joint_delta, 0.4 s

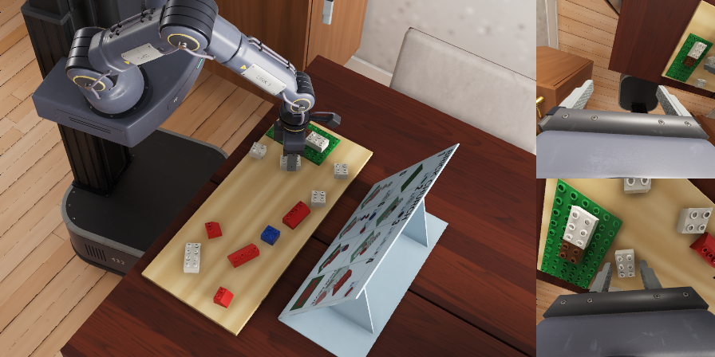R joints -10 49 -1 94 -28 44 9, 497 -122 42, -1 0 -100, 37 -93 0, 48. L joints -10 23 -1 90 -21 72 16, 478 204 246, 0 0 -100, 0 -100 0, 110. Torso joints 468. Base. Camera 797 -1137 1391, -20 56 -81, 93 36 3

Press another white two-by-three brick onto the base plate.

R502515496500496483503492 B500500500
